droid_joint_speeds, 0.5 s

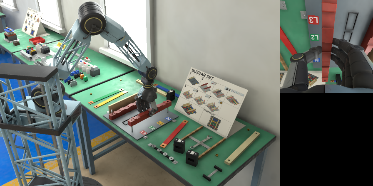R joints 93 32 35 121 -26 35 -94, 313 -483 96, 4 3 -100, 59 81 5, 24, tips 0 -24 175, 30 23 178, 0 23 178, -30 23 178. Torso joints 480. Base. Camera -1123 -823 1066, 84 23 -49, 24 -97 -4

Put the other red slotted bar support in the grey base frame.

[-0.12, 0.14, -0.15, 0.02, -0.12, -0.16, 0.09, 0.94, 0.000, 0.000, 0.000, 0.000, 0.000, 0.000, 0.000, 0.000, 0.000, 0.000, 0.000, 0.000, 0.000, 0.000, 0.000, 0.000]
